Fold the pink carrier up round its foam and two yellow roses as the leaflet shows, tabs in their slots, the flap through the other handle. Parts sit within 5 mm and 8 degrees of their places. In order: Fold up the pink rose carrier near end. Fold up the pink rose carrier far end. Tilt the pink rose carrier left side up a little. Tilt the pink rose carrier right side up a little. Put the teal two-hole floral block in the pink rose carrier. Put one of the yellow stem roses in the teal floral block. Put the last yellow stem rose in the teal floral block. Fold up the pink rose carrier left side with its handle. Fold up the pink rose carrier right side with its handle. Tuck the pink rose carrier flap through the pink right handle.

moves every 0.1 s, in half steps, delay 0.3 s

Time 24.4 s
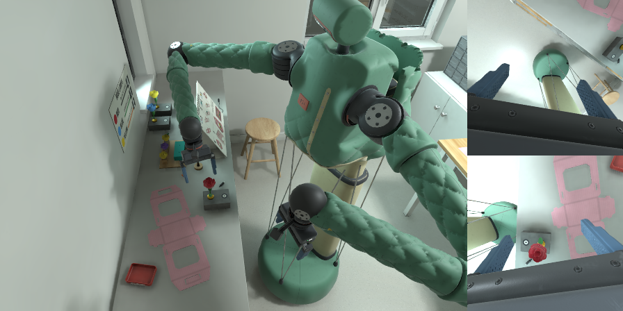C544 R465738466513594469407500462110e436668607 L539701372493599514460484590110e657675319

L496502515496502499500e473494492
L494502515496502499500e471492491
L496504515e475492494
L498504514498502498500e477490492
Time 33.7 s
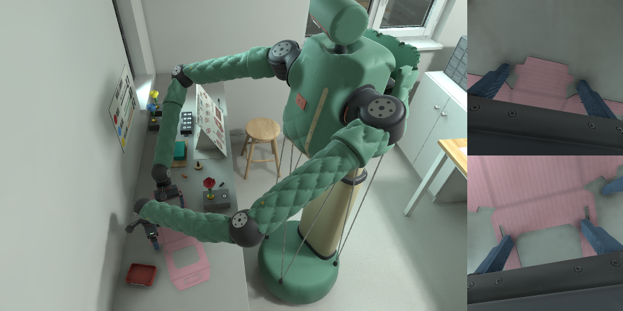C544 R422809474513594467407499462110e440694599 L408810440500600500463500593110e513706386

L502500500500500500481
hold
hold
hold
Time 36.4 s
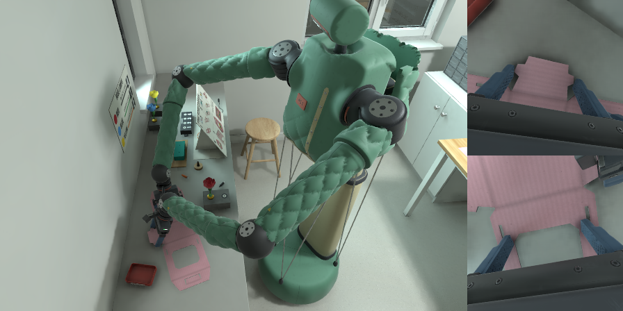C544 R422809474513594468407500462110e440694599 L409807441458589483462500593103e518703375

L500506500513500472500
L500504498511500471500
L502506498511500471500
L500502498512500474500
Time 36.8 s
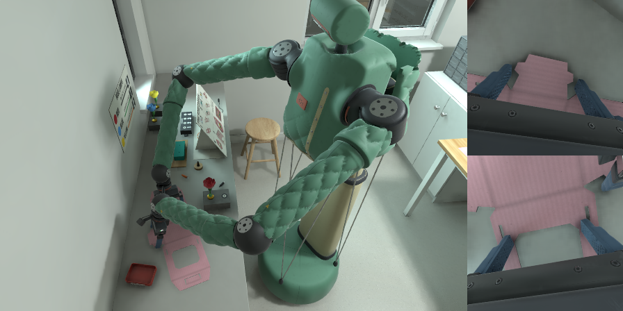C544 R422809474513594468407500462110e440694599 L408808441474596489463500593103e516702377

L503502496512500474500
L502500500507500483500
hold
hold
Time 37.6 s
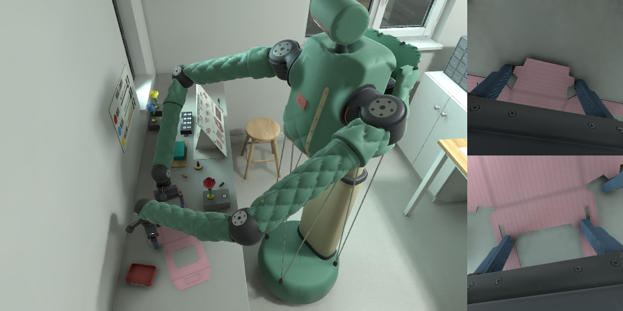C544 R422809474513594468407500462110e440694599 L408810440500600500463500593103e512705386

hold
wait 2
L504492501
L504484501
L508476501e491492507
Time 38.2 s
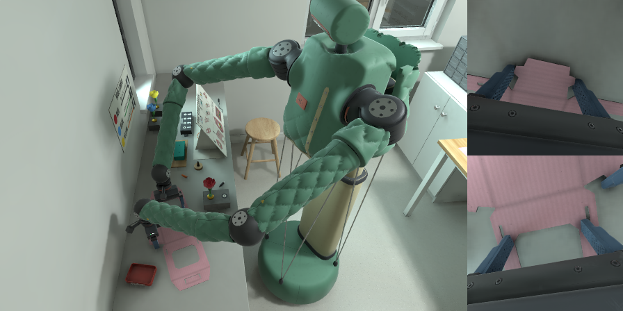C544 R422809474513594468407500462109e440694599 L408810440500600500463500593095e512705386

L512472504e494488501
L515472504
L519474507
L525478508
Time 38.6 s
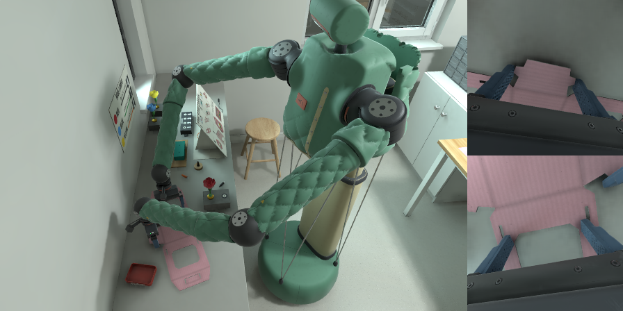C544 R422809474513594468407500462109e440694599 L409808440500600500463500593096e512703385

L529480511
L531488511
L533494511
L533500511
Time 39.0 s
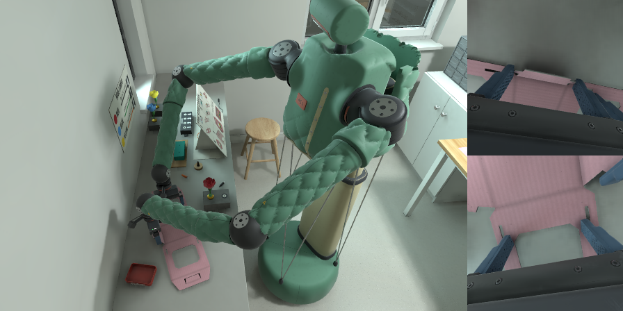C544 R422809474513594468407500462109e440694599 L412803442500600500463500593096e513700380

L531506511
L529512511e501510508
L527518510
L521520507
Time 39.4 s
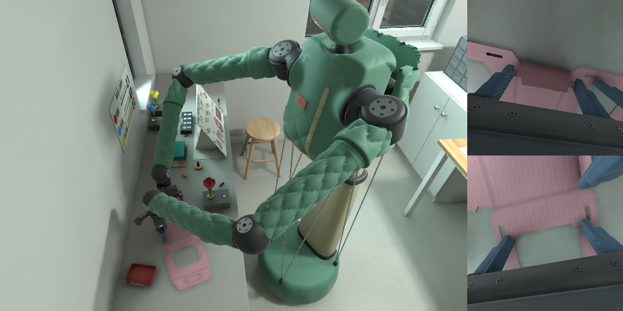C544 R422809474513594468407500462109e440694599 L418802444500600500463500593096e516700377

L517520507
L512516504
L508514503
L504508501
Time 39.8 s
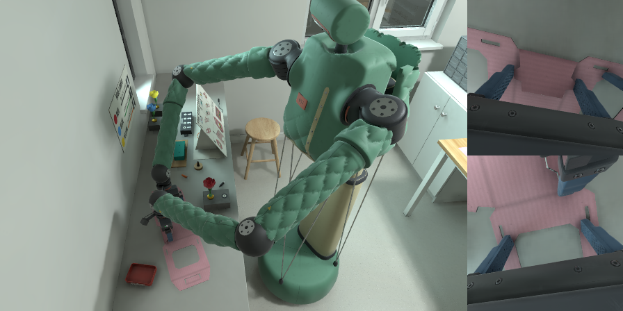C544 R422809474513594468407500462109e440694599 L424806446500600500463500593096e517702376

L504504501
L502502500
hold
hold
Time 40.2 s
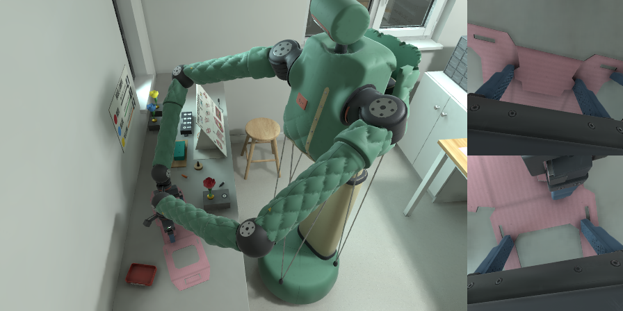C544 R422809474513594468407500462109e440694599 L425809447500600500463500593096e518704376

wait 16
L502496500
L500492500
L500486500
L496480497
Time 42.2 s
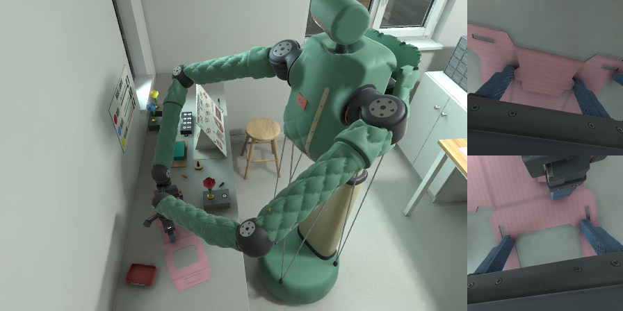C544 R422809474513594468407500462109e440694599 L425810447500600500463500593095e518705377

L492476497
L487472494
L483474491e486488512
L479478491
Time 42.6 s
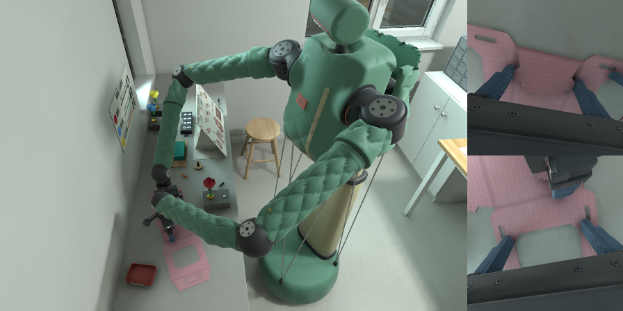C544 R422809474513594468407500462109e440694599 L425808447501600500463500593096e518704376

L479484491
L483490491
L487494492
L493496495
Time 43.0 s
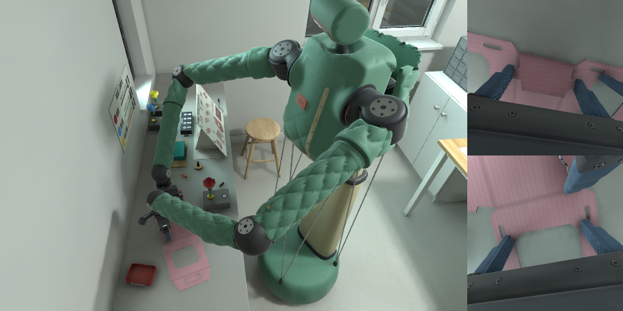C544 R422809474513594468407500462109e440694599 L421803445500600500463500593096e516700376

L496496497
hold
hold
hold
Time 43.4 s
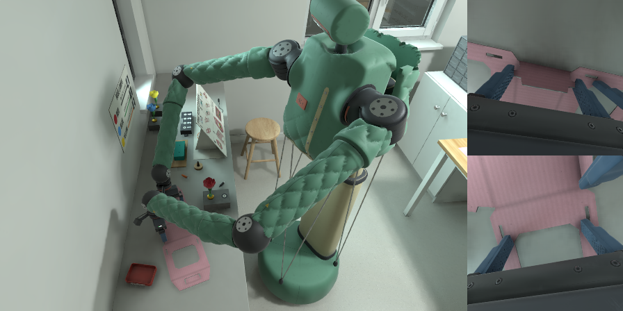C544 R422809474513594468407500462109e440694599 L417802444500600500463500593096e515700378

hold
L502498498
L503496496
hold
L503496496
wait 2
L503496496500500502514
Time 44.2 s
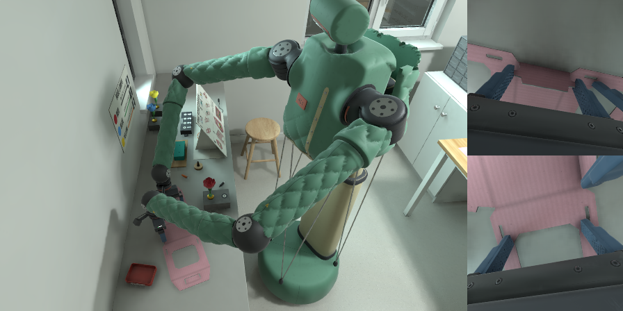C544 R422809474513594468407500462109e440694599 L417802444500600500463500593095e515700378

hold
hold
hold
hold
hold
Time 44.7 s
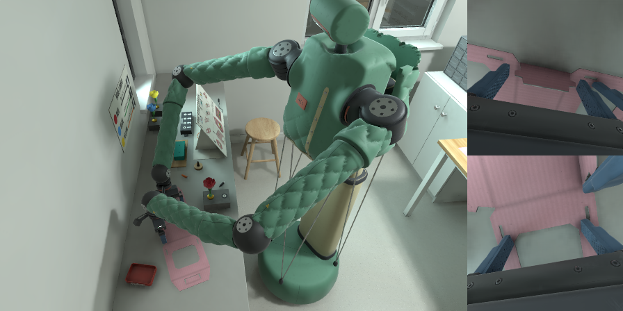C544 R422809474513594468407500462109e440694599 L417802443499600500463500593109e516700377

R504506499 L534500514
R504502499 L569504527e515508484
L590506535e518506478
L597504538
L603506541
L603508543500500498500
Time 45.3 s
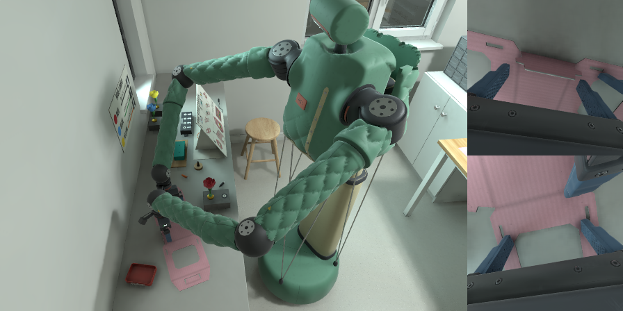C544 R422809474513594468407500462109e440694599 L424803446499600500463500593109e518700374

L595510539e518518491
L580512533e513516496
L551522520e507520505
L521530507
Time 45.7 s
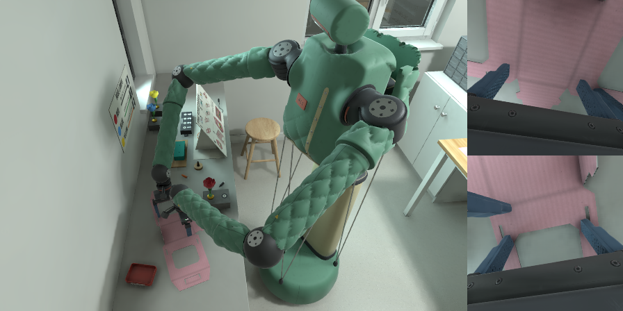C544 R422809474513594468407500462109e440694599 L446805455499600500463500593109e525703367

L506520501
L504506501
R502496498500500500500 L502502498
hold
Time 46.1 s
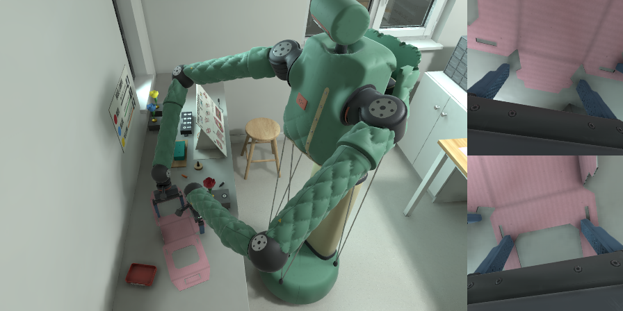C544 R422809474513594468407500462109e440694599 L457810460500600500463500593109e527706366

hold
hold
hold
R504500501 L502498500
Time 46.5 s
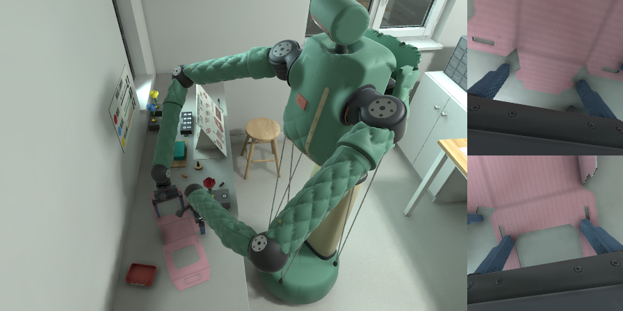C544 R422809474513594468407500462109e440694599 L457810460500600500463500593109e527707366

R504502501 L500498502
L500500502
L502502500
hold
hold
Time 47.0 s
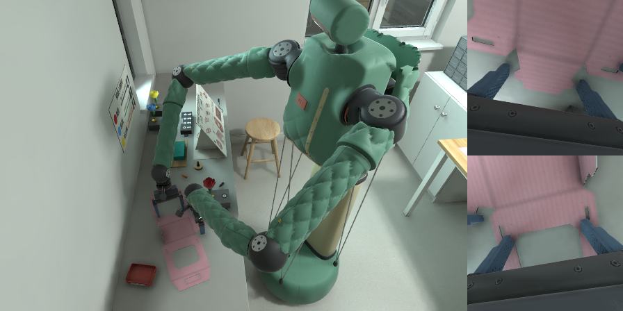C544 R422809474513594468407500462109e440694599 L457810460500600500463500593109e527707366

L502502498500500500481
hold
hold
hold
hold
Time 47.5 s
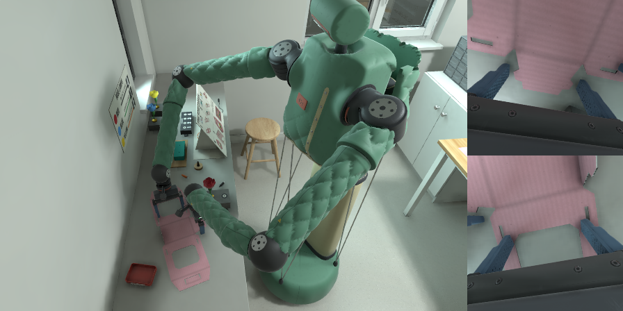C544 R422809474513594467407500462109e440694599 L457810460500600500463500593104e527707367

L502502500500500502494
hold
hold
L502498500503500492500
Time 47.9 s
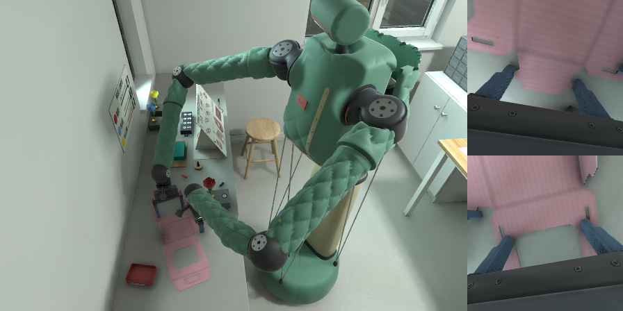C544 R422809474513594468407500462109e440694599 L457810460500600500463500593095e527707367

L502494500507500483500
L502490500510500475500
L500488498513500472500
L500488498513500470500
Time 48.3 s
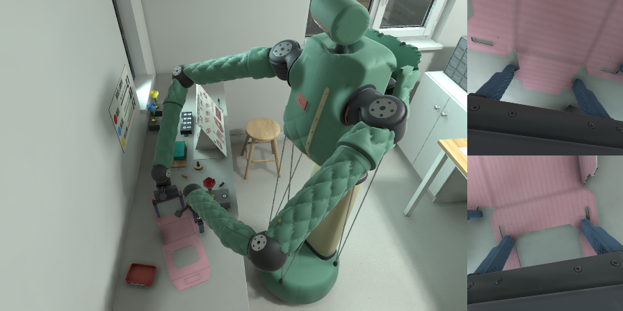C544 R422809474513594468407500462109e440694599 L457810460504600501463500593095e527707367

L498488498513498470500e483514532
L498488500513498470500e481512533
L498488500512500474500
L500490500509500483500
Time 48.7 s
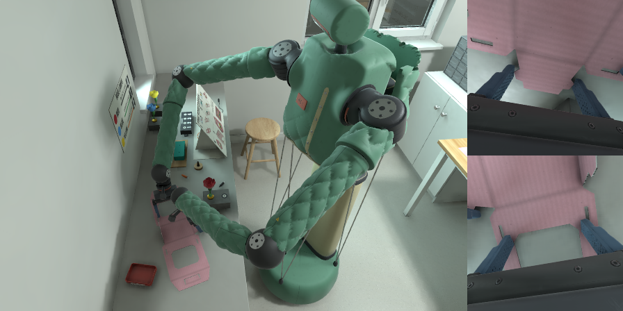C544 R422809474513594468407500463109e440694599 L456808460526596510463500593095e525709370

hold
hold
R504506499 L502496500500500502510
R504508499 L500496500499500504508
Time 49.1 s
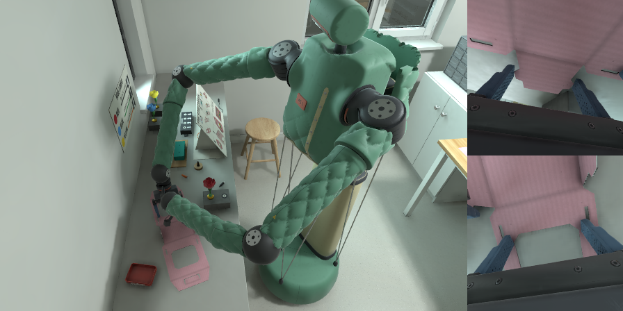C544 R422809474513594468407500462109e440694599 L456807460542589517463500593095e523710374

L502500500496500512500
L504506499492500523500
L504508499489500529500
L504508499487500528500
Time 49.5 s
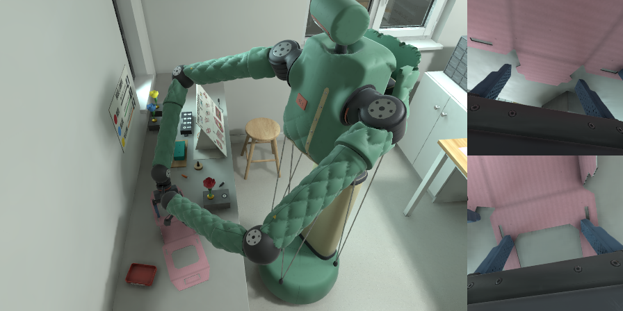C544 R422809474513594468407500462109e440694599 L456807460540590516463500593103e523710374

L504506501488500526500e499490494
L504506501489500529500
L502504500489498529500
L504504499490498527500
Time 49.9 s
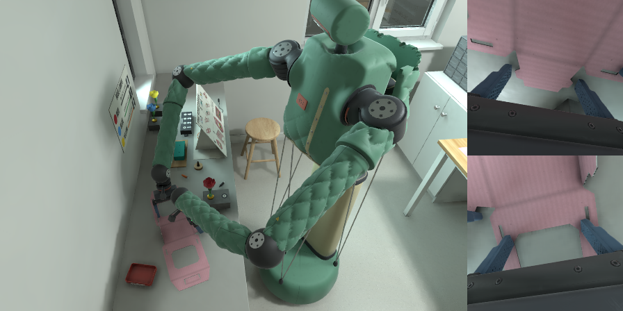C544 R422809474513594468407500462109e440694599 L456809460520598508463500593103e525708370

L504502499493500517500
L504500501
hold
hold
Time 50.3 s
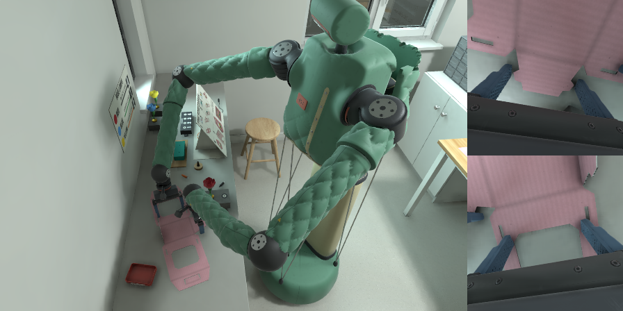C544 R422809474513594468407500462109e440694599 L456810460500600500462500593103e527706367

L504500501500500500490
hold
R504510499
hold
hold
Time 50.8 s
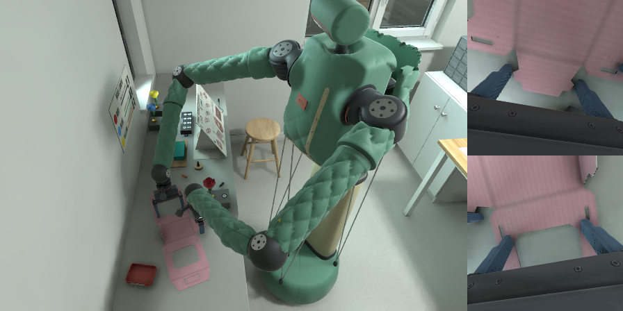C544 R422809474513594468407500462109e440694599 L456810460499600500462500593103e527706367

hold
L502492500
L500484500e491490505
L498476498
L494474497
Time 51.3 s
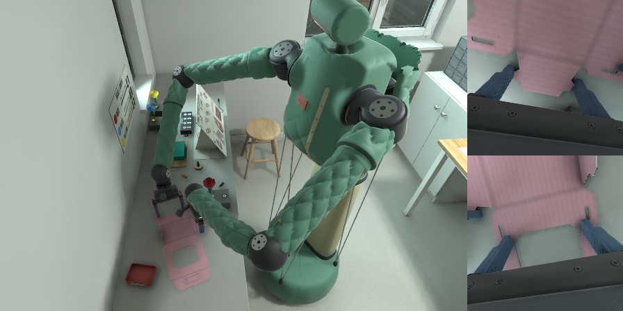C544 R422809474513594468407500462109e440694599 L456810460499600500462500593095e527706367

L489474494
L483474491
L479476491
L476480488
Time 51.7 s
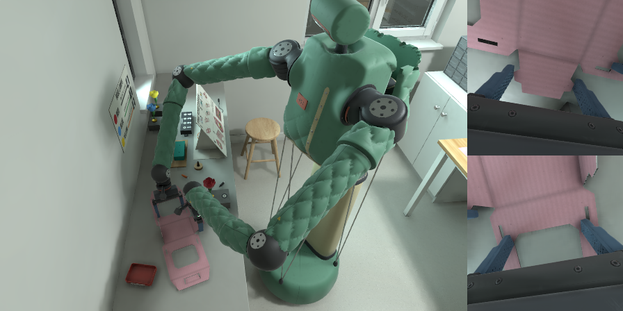C544 R422809474513594468407500462109e440694599 L455806460500600500462500593096e526704366

L472488487
L472494487
L474500488
L474506488e485500518
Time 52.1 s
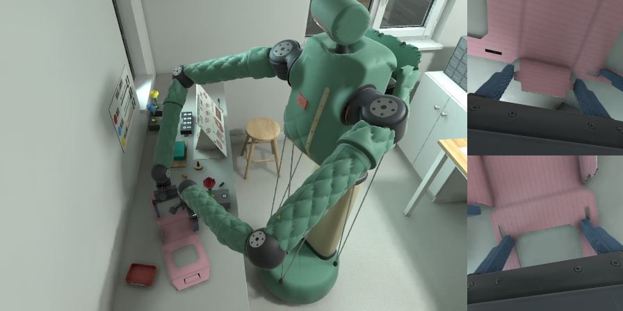C544 R422809474513594468407500462109e440694599 L450802457500600500462500593096e525701366

L476512488
L479516491
L485518492
L489520494
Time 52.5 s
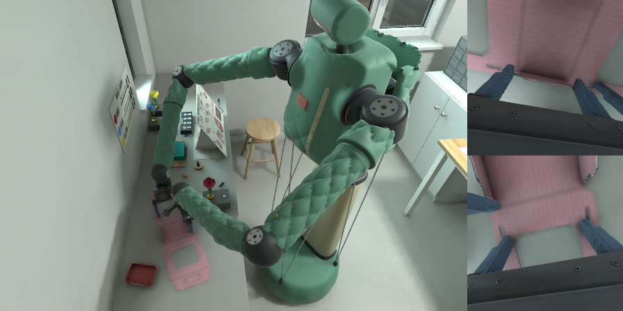C544 R422809474513594468407500462109e440694599 L444803455500600500462500593096e523701367

L492518497
L496514497
L500510498
hold
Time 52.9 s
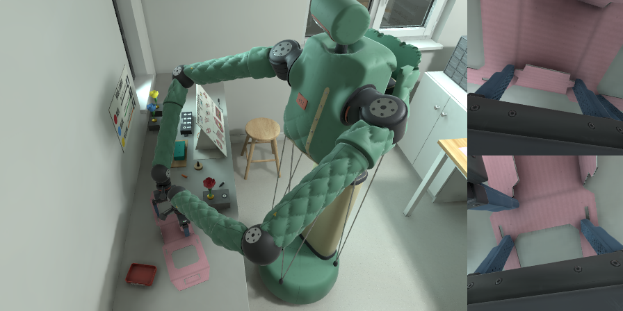C544 R422809474513594468407500462109e440694599 L440807453500600500462500593096e522703370

L502502500
hold
hold
hold
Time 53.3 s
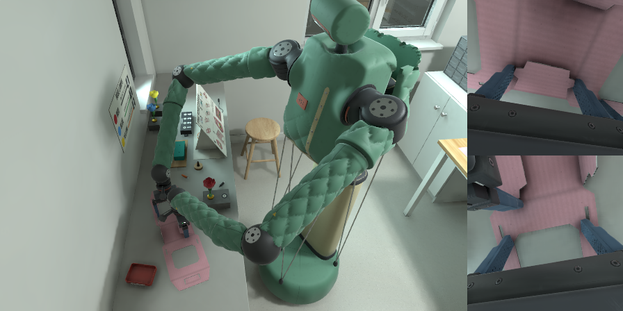C544 R422809474513594468407500462109e440694599 L440809453500600500462500593096e522704371

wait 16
L504492501
L506486501
L508480501
L512478504
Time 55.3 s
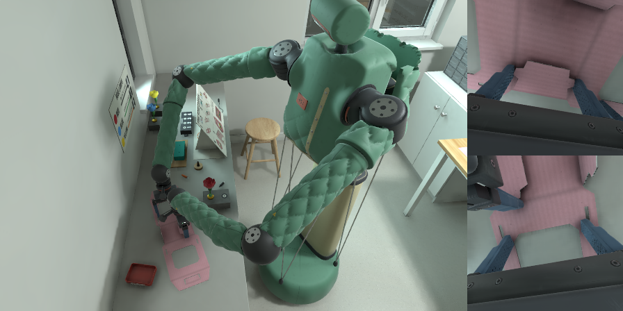C544 R422809474513594468407500462109e440694599 L440810453499600500462500593095e522704371

L517476507
L521474507e496490497
L523480508e496492499
L525484508
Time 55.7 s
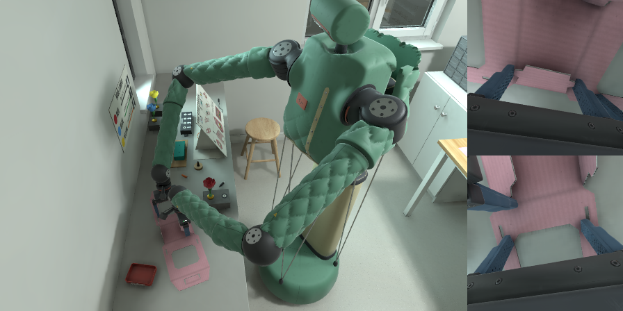C544 R422809474513594468407500462109e440694599 L441806454499600500462500593096e523703369

L523490508
L517494505
L512496504
L508496503
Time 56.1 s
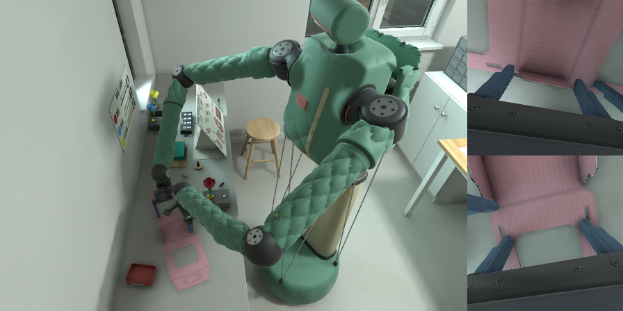C544 R422809474513594468407500462109e440694599 L446802456499600500462500593096e523700367

L506496501
L504498501
hold
hold
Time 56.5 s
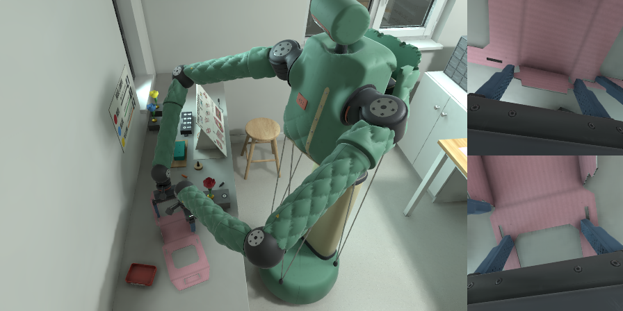C544 R422809474513594468407500462109e440694599 L448802456499600500462500593096e524700366

L502498500500500500514
hold
hold
hold
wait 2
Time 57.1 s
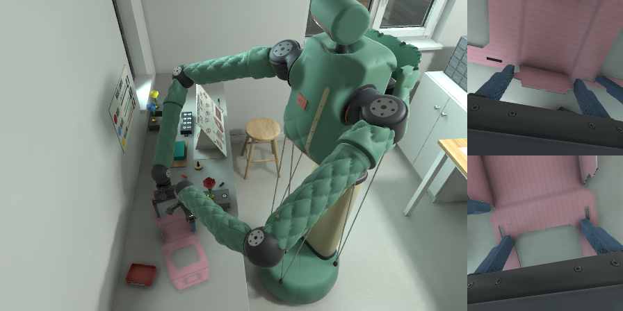C544 R422809474513594468407500462109e440694599 L448802456499600500462500593096e524701366

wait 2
R504500499 L504484499
R504486499 L504462499
R504472499 L502446498
R504462501 L504444501e490472496
R504468501 L504458501
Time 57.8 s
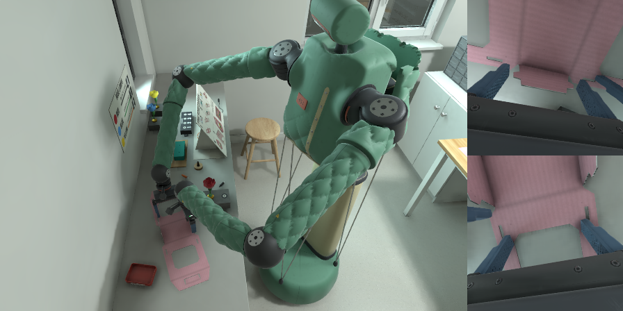C544 R422809474513594468407500462109e440694599 L448801457499600500462500593109e524700366

L504478501
R504496499
hold
hold
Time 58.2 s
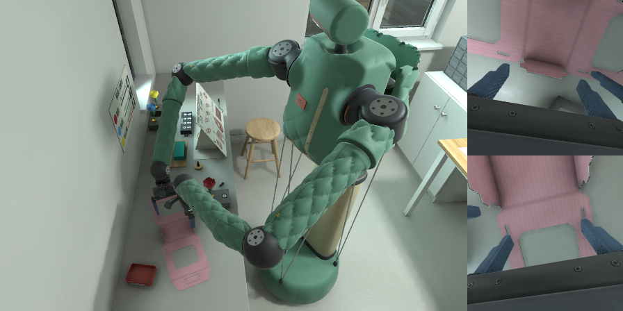C544 R422803474513594468407500462110e440691601 L448791456499600500462500593109e523694363

hold
R504496501500500500460 L510498485500516500460
R504496501500500500460 L517498470500532500460
R504496499500500502460 L518496464500536500460
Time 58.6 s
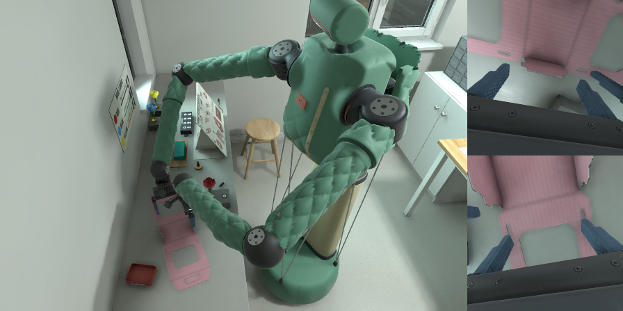C544 R422803474513594468407500462110e440691601 L448791456499600500462500593109e523694363

R502496498500500502460 L519498467500536500468
R502498500500500500470 L518498466500536500500e506484485
L516498464500536500500
L516500466500538500500
